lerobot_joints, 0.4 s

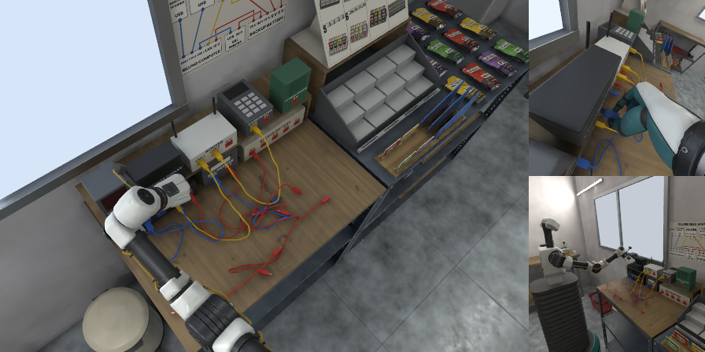R joints 61 -7 50 -45 -93 95, 682 -270 1002, 32 -3 -95, -2 -100 2, 5, tips 17 33 124, 16 60 125, 7 46 62, -10 43 56, -22 42 51. Torso joints 332. Base. Camera 162 -90 1967, 35 -37 -86, -67 -74 5
{"j1.pos": 61.1, "j2.pos": -7.5, "j3.pos": 49.9, "j4.pos": -44.5, "j5.pos": -93.2, "j6.pos": 94.6, "grip.pos": 5, "thumb_x.pos": 16.9, "thumb_y.pos": 33.0, "thumb_z.pos": 124.4, "index_x.pos": 15.8, "index_y.pos": 60.0, "index_z.pos": 124.7, "middle_x.pos": 7.0, "middle_y.pos": 45.6, "middle_z.pos": 62.0, "ring_x.pos": -10.3, "ring_y.pos": 42.8, "ring_z.pos": 55.6, "little_x.pos": -21.9, "little_y.pos": 41.9, "little_z.pos": 50.6, "t1.pos": 331.9, "forward.pos": 0.0, "left.pos": 0.0, "turn_left.pos": 0.0}

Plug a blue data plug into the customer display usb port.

{"j1.pos": 62.9, "j2.pos": -7.2, "j3.pos": 46.4, "j4.pos": -44.0, "j5.pos": -92.0, "j6.pos": 95.8, "grip.pos": 0, "thumb_x.pos": 17.7, "thumb_y.pos": 44.8, "thumb_z.pos": 120.9, "index_x.pos": 17.6, "index_y.pos": 48.4, "index_z.pos": 120.9, "middle_x.pos": 6.9, "middle_y.pos": 45.2, "middle_z.pos": 62.4, "ring_x.pos": -10.4, "ring_y.pos": 43.0, "ring_z.pos": 55.3, "little_x.pos": -21.2, "little_y.pos": 41.1, "little_z.pos": 51.2, "t1.pos": 331.9, "forward.pos": 0.2, "left.pos": 0.1, "turn_left.pos": 0.0}
